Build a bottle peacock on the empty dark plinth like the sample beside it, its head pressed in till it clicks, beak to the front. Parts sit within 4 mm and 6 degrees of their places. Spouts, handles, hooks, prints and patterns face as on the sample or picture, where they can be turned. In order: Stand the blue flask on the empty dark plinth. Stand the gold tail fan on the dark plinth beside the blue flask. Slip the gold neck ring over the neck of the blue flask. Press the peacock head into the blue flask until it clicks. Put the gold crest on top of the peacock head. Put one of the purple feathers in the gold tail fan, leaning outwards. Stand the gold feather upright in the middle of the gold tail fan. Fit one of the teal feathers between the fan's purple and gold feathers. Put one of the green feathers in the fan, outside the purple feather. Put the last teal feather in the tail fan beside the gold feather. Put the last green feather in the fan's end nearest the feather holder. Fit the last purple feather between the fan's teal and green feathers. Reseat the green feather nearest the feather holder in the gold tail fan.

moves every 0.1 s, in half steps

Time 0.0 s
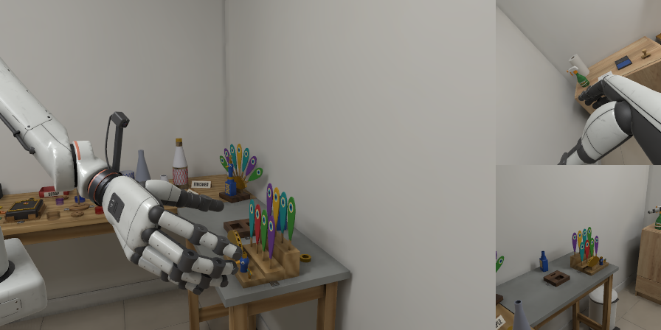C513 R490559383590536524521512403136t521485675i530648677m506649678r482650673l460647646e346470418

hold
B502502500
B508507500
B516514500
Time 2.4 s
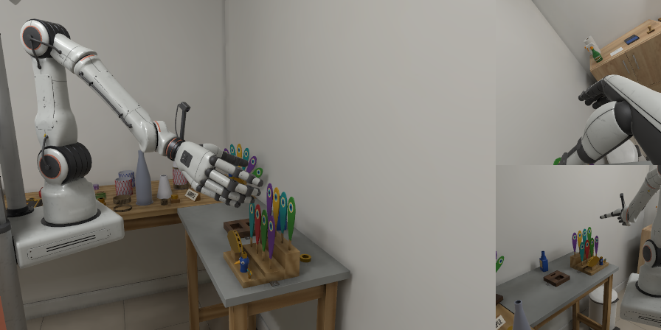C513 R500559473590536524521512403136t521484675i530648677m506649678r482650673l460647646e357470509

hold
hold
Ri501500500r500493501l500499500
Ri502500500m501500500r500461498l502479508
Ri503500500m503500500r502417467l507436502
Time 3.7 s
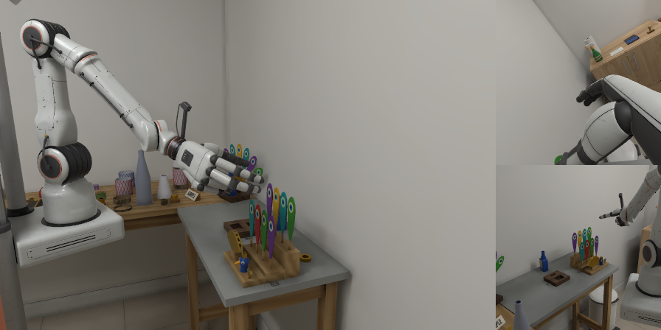C513 R501559475590537523520512403127t522492677i533637678m509642678r486557594l470556585e357470509

R515496549495502509500t500513500i500489500m500488500
R517496566494502511500t500512500i500489500m500488500
R520496578493502512500t500512500i500487500m500488500
R522498582495500513500t500513500i500488500m500488500
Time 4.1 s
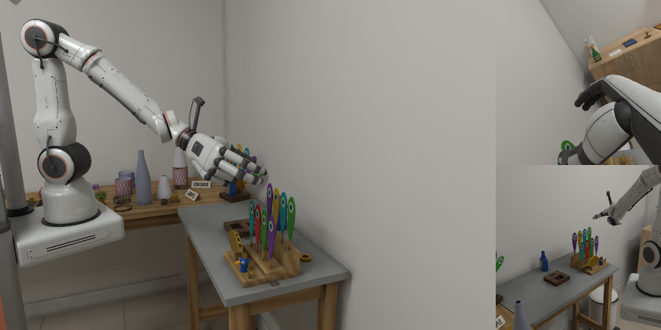C513 R504558487588544520518510402100t522505677i533624678m509629678r486557594l470555585e357470508

R525498590496500512500t500512500i500488500m500488500
R525498597497500510500t500511500i500489500m500488500
R526498600497500510500t500510500i500495500m500488500
R526498600496500507500t500503500i500496500m500495500
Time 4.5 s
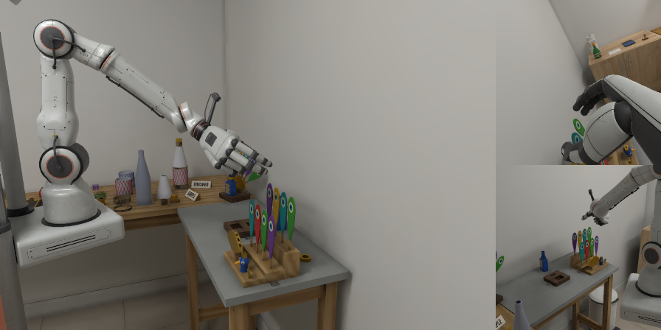C513 R511558510583553517515508401069t522521677i533611678m509612678r486557594l470555585e365470509

R527498603496498507500t500502500m500496500
R528498601498498508500t500499500i500499500m500499500
R528496601498500508500t500511499i500495499m500494499r500500498l501500498
R527498598498500508500t500502500i500499500m500499500r500500499l501500500
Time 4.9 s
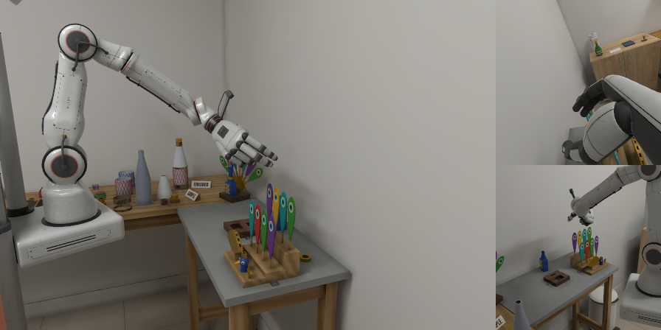C513 R517559533580559515514506401060t522526676i533607678m509607677r486557593l470555584e376472515

R528498601496498507500t500501500i500501500m500501500r500500501
R526498600496498507500m500502500r500500501l500500501
R525500597499500506500i500501500
R526502595499500506500
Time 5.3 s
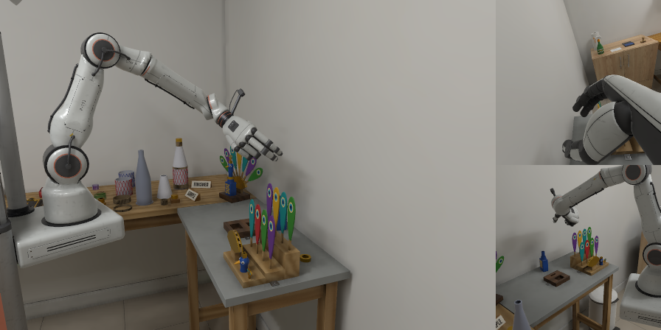C513 R523559555576564512513504401064t521524676i533609678m509609678r486557594l470555585e387476526

R524516587496500507500
R520534574496498507500
R517556561499498506500
R513574548499500506500
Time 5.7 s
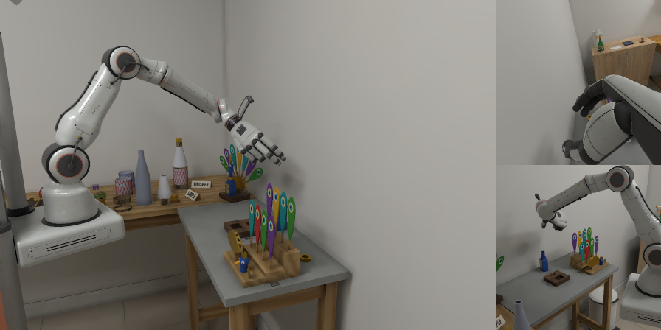C513 R527569571572569510512502401064t521524676i533609678m509609677r486557594l470555585e398484537

R510586541497500505500
R510590537497500505500
R511590535499498506500
R509588534499498506500
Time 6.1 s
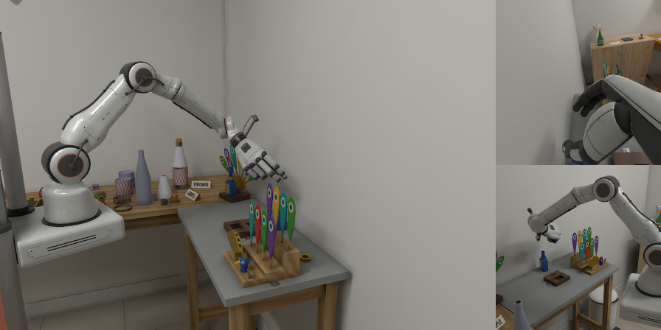C513 R530587578569572508512500401064t521524676i533609678m509609677r486557594l470555585e407495547

R507580526497500505500
R504564518498500504500
R502544510
R498526504
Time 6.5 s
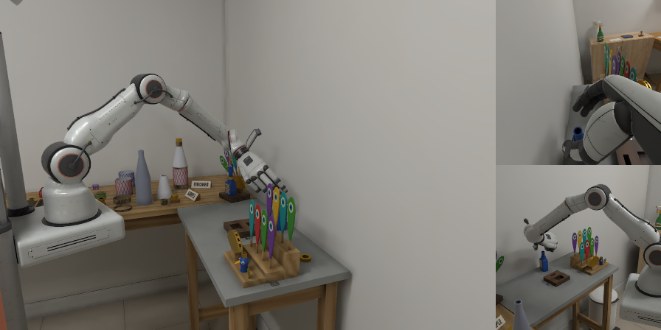C513 R531602583567574507511499401064t521524676i533609678m509609677r486557594l470555585e413504554

R498510499
hold
hold
R498498499
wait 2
R497496496
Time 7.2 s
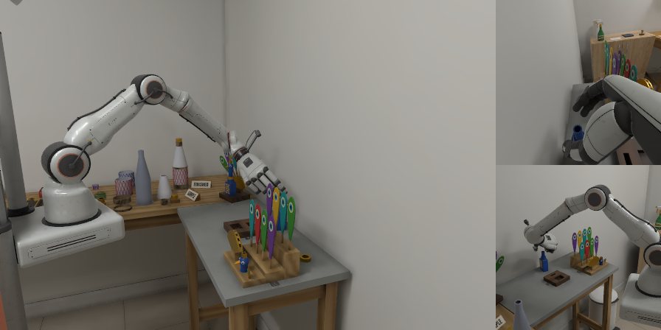C513 R531604583567574507512499401064t521524676i533609678m509609677r486557594l470555585e414505554

hold
hold
hold
R498504499
R499512497
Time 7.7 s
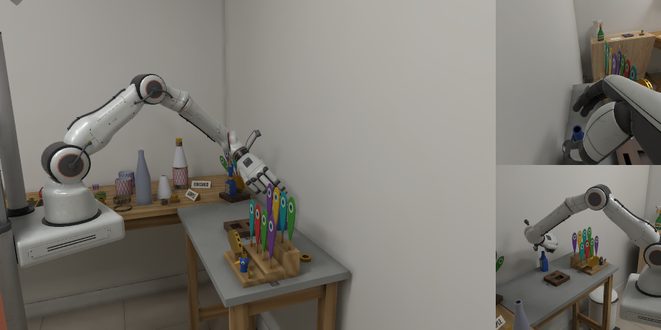C513 R531604583567574507512499401064t521524676i533609678m509609677r486557594l470555585e413505554

R499522497500502500500
R499532497
R499542497
R499548497
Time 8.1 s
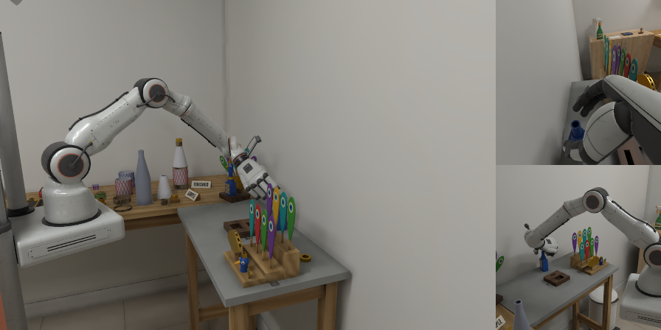C513 R531610583566574507511499401064t521524676i533609678m509609677r486557594l470555585e416508556

R499548497502500501500
R498548499
R498542499
R498536499
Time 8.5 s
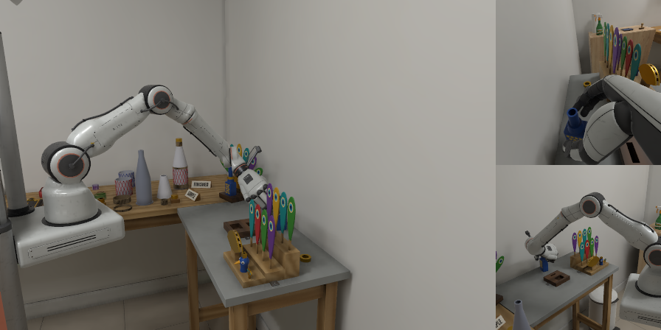C513 R531622582566575507511500401064t521524676i533609678m509609677r486557594l470555585e418514558

R496524498
R499514497
hold
hold
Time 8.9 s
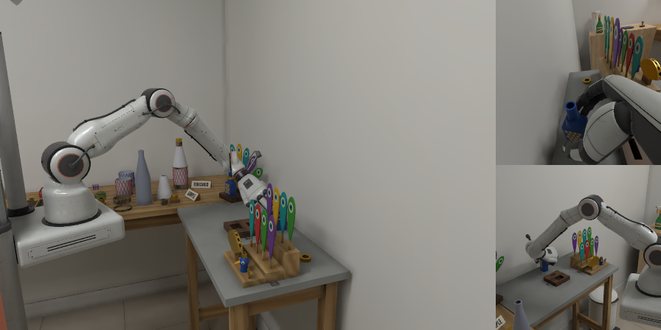C513 R531626582566575507511500401064t521524676i533609678m509609677r486557594l470555585e419516559

R498498499
hold
Rt500503500i500498500m500498500
Rt500505500i500495500m500496500
Rm500496500
Rt500504500i500495500m500496500
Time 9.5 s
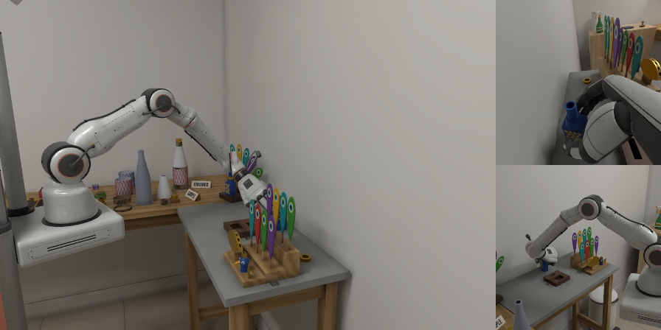C513 R531626582566575507511500401056t522528677i533605678m509606677r486557594l470555585e419516559

Rt500504500i500496500m500496500
Ri500496500m500496500
Rt500504500i500496500m500496500
Rt500504500i500496500m500496500
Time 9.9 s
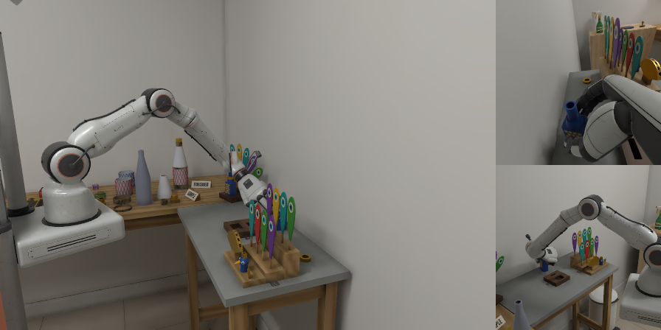C513 R531626582566575507511500401048t522531677i533600678m508601677r486557594l470555585e419516559

Rt500504500i500496500m500496500
Rt499504500i500496500m500496500
Rt499504500i500496500m500496500
Rt500504500i500495500m500496500
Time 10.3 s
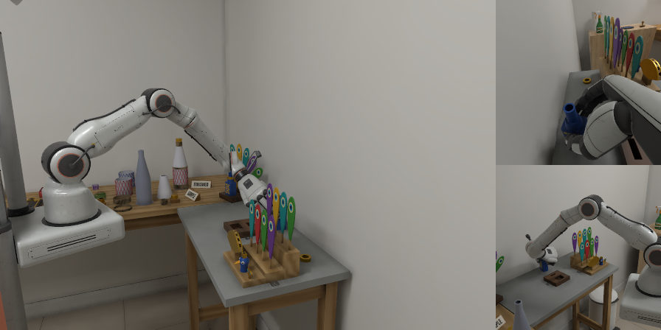C513 R531626582566575507511500401038t521536677i533595678m508596678r486557594l470555585e419516559

Rt500501500i501500500m501500500
Rt501515496i499494498m500494498r500500498l500500498
Rt503530491i498487496m500488495r500500496l501500496
Rt504540486i497481494m499481493r500500496l501501496
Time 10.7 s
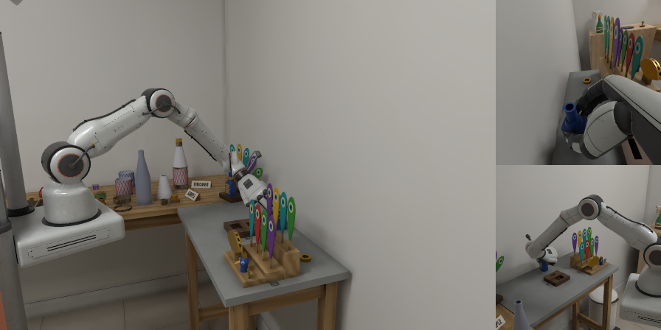C513 R531626582566575507511500401035t521538676i534595678m509596678r486557593l469555583e419516559

Rt504537487r500500496l501501496
Rt504538487i497479494m499480493r500500496l501501496
Rr500500496
Rr500501496l500501497
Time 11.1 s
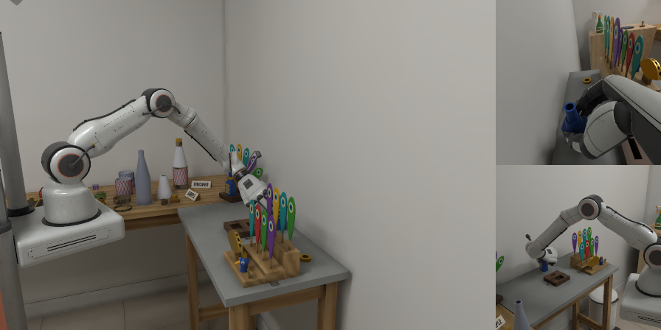C513 R531626582566575507511500401033t521539676i533594678m509594678r486557587l470557578e419516559

Ri498480494r500501496l500501497
hold
Rt504539486r500501496l500501497
hold
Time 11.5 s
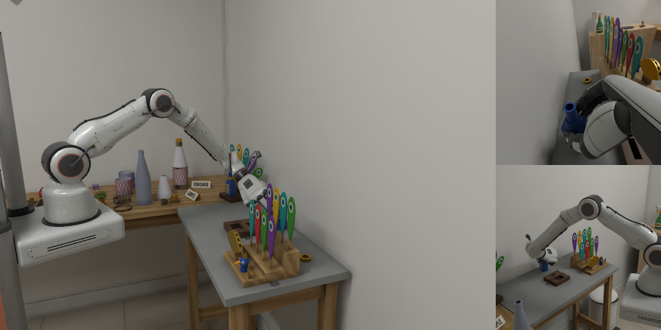C513 R531626582566575507511500401033t521539676i534594678m509594678r486558583l470558574e419516559

R499496497
Rr499502499l500501499
hold
hold
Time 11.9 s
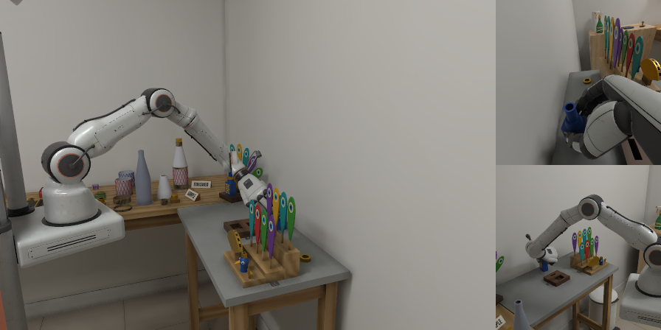C513 R531626582566575507511500401033t521539676i534594678m509594678r486560580l469559572e419516558

R498492499m499481492r500502499
R496486498
R496476498500498500500
R495470497500496500500
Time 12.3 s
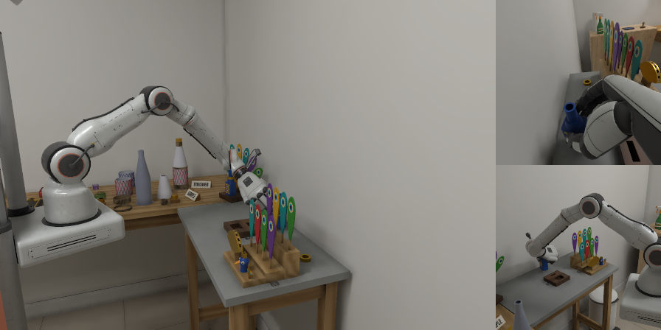C513 R530623582566575508512500401033t521539676i534594678m509594678r486561580l469559572e419514558

R491466495500490500500
R484472492497482501500
R477478488497472501500
R471486487500466500500
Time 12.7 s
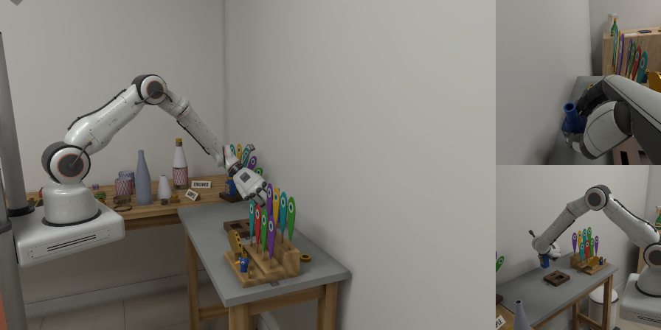C513 R527618581564575518528499404033t521539676i534594678m509594678r486561580l469559572e414505553

R467490485500464500500
R467492485497462501500
R469492486497462501500
R469492486499462502500
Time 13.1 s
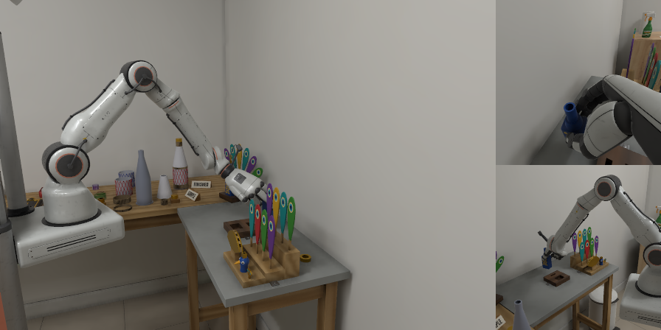C513 R519616580556576534554498416033t521539676i534594678m509594678r486561580l469559572e409494545

R469492486500462500500
R469492486498462499500
R470492489498464499500
R471490487498464499500
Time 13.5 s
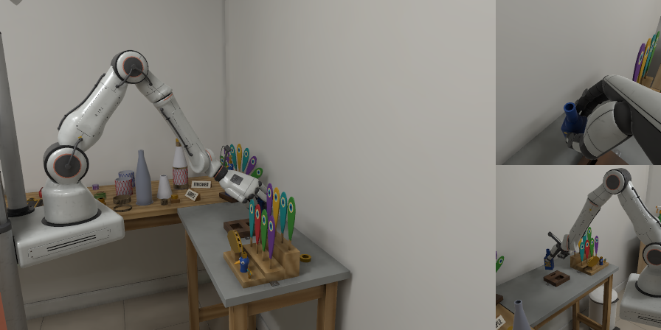C513 R512615578544576547576497435033t521539676i534594678m509594678r486561580l469559572e405487536

R473490488500466500500
R474492489500466500500
R476492490498466499500
R476492490498466499500
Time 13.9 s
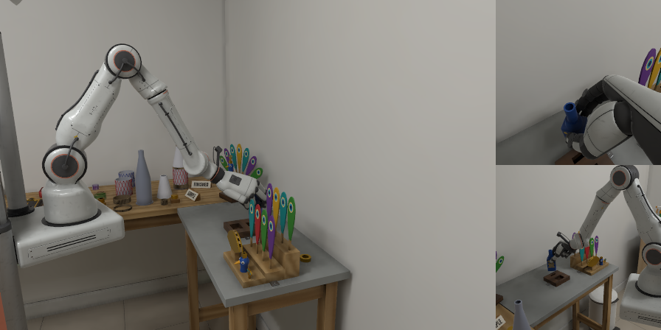C513 R505614576530577556590496457033t521539676i534594678m509594678r486561580l469559572e403484528

R476490490500466500500
R478490491500468500500
R477490492500468500500
R477492492501466498500
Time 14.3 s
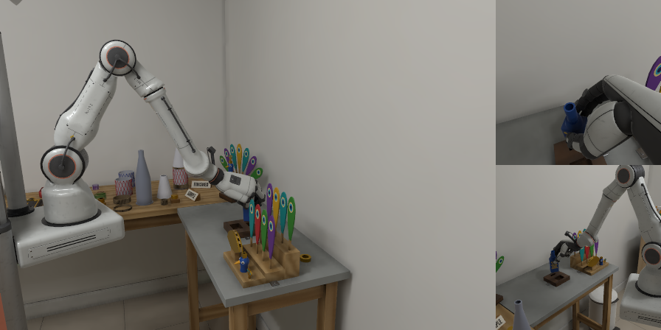C513 R499613575516578561598496480033t521539676i534594678m509594678r486561580l469559572e402482522

R477490492501464498500
R477490492501464498500
R474488493501462498500
R474490493501462498500
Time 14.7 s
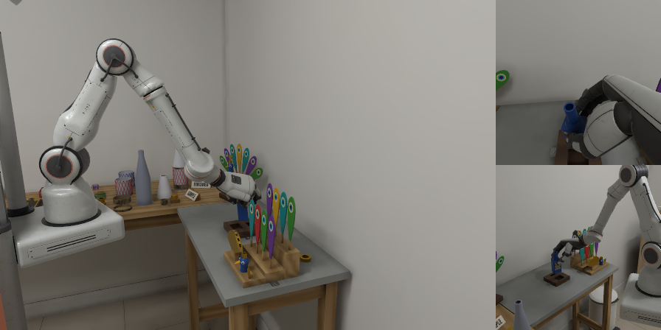C513 R492612574499578562600494508033t521539676i534594678m509594678r486561580l469559572e403481517

R474492493500462500500
R478500495500468500500
R484508496501474498500
R490516497501482498500
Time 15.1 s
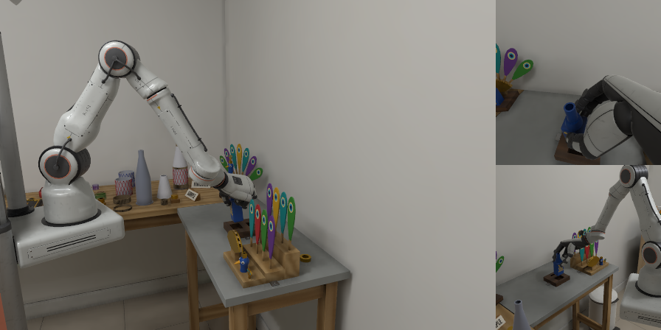C513 R487613573487579560596494528033t521539676i534594678m509594678r486561580l469559572e406483513

R495518497
R496516500500498500500
R497512501
hold
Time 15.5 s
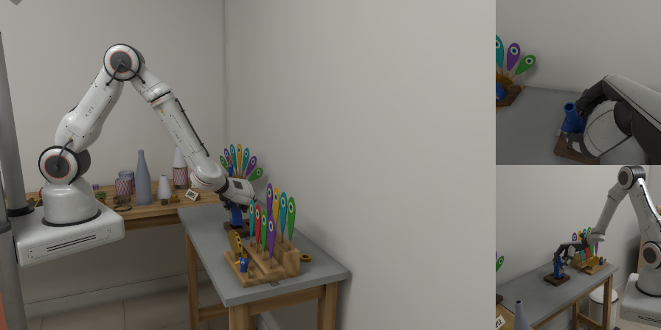C513 R487617572485579560595494532033t521539676i534594678m509594678r486561580l469559572e410485513

hold
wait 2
R498500499
R498502499502498501500
R498502499
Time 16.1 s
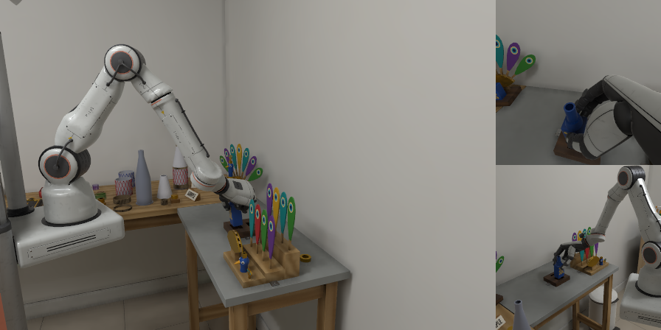C513 R487618572484578560595494532033t521539676i534594678m509594678r486561580l469559572e411486513

R499504497501498498500
R498504499501498498500
R497504501
R496502500
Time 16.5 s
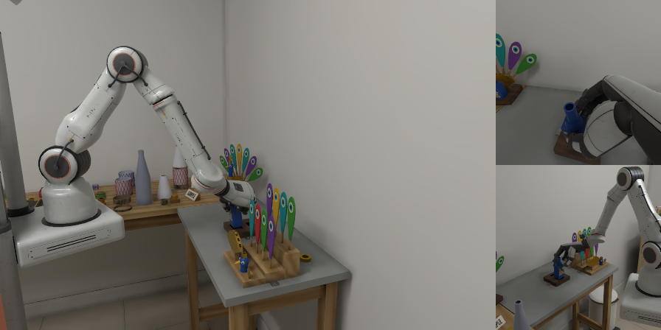C513 R487619572484578561594493533033t521539676i534594678m509594678r486561580l469559572e412487513

R493500501
R493500501
R496502500501500503500
R498504499
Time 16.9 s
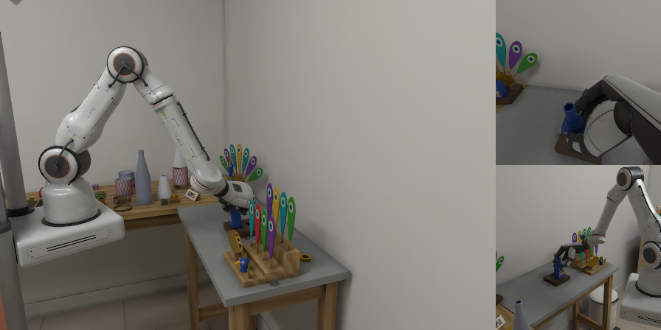C513 R486619573484578561594494533033t521539676i534593678m509594678r486561580l469559572e412487513

R503506499502500505500
R505504498502500508500
R507504495502500508500
R507504495502500508500
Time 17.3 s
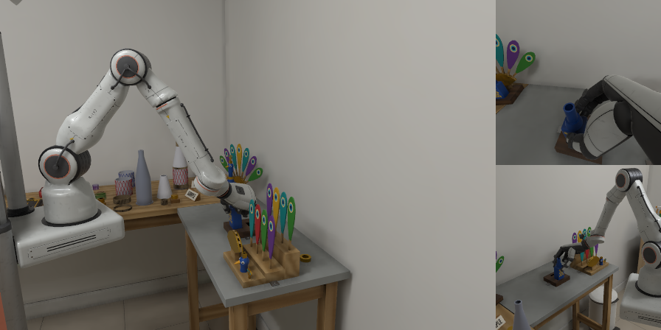C513 R487621572480576562594498533033t521539676i534593678m509594678r486561580l469559572e415489513

R508506498502500508500
R505506498501502507500
R504506497
R501506498500500500500t505538486
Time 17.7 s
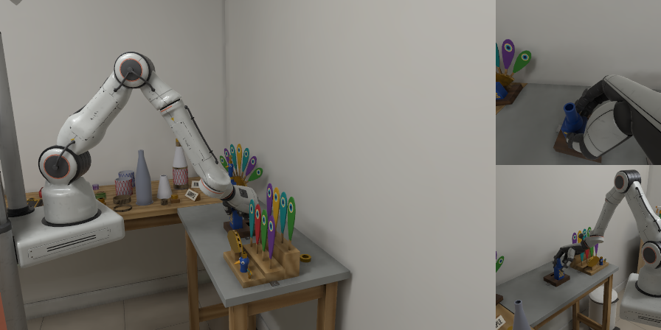C513 R488623572476574563594503533033t521539676i534593678m509594678r486561580l469559572e417491513

R498506499
R498506499
R498506499
R498504499
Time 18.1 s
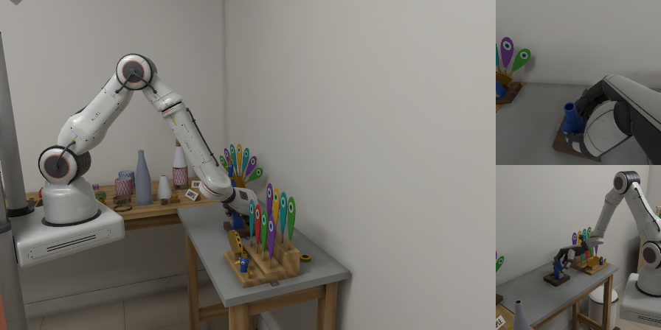C513 R488625572476574563594502533033t522539676i534594678m509594678r486561580l469559572e419492513

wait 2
Rt502523494i499488497m499488496
Rt500504499i500498499m500498499
Rt500499500i500501500m500501500
R497500501t500499500i500501500m500501500
